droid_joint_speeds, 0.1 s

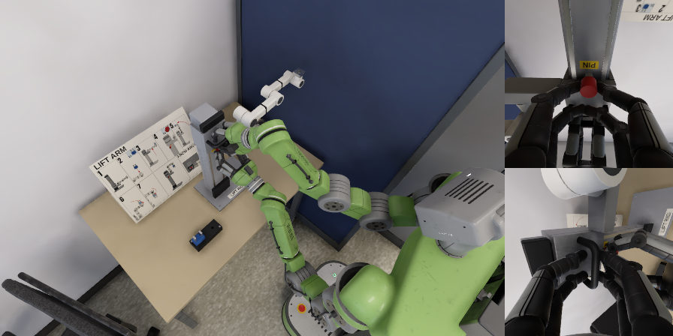R joints -40 65 40 39 18 -120 -121, 667 168 1141, 75 12 -65, -64 -11 -76, 7, tips 19 -9 147, 18 14 148, -18 14 148, -18 -9 146. L joints -9 3 33 106 143 42 96, 670 170 1086, 94 11 31, -12 99 0, 17, tips 18 16 146, 18 -17 147, -18 -11 142, -18 -1 139. Torso joints 490. Base. Camera 164 486 1860, 41 -37 -83, -65 -76 2

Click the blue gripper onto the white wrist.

[0.01, 0.10, -0.05, -0.06, -0.01, 0.03, -0.02, 1.00, 0.000, 0.000, 0.000, 0.000, 0.000, 0.000, 0.000, 0.000, 0.000, 0.000, 0.000, 0.000, 0.00, 0.00, 0.00, 0.00, 0.00, 0.00, 0.00, 0.99, 0.000, 0.000, 0.000, 0.000, -0.010, 0.010, 0.000, -0.011, 0.002, 0.000, 0.000, 0.000, 0.001, 0.000, 0.000, 0.00]
